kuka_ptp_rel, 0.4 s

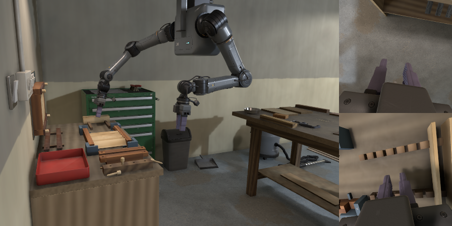R joints 65 52 -111 66 -30 5 112, 528 -422 76, 25 16 -95, -2 -98 -18, 18. L joints -39 0 6 129 -22 -83 16, 227 260 126, 11 3 -99, -4 -100 -4, 35. Torso joints 629. Base. Camera 819 1388 458, -42 -89 -20, -91 42 2

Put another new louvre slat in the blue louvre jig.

R: PTP_REL {A1 0.78, A2 1.32, A3 -0.98, A4 -3.84, A5 -2.49, A6 -2.71, A7 -4.84}
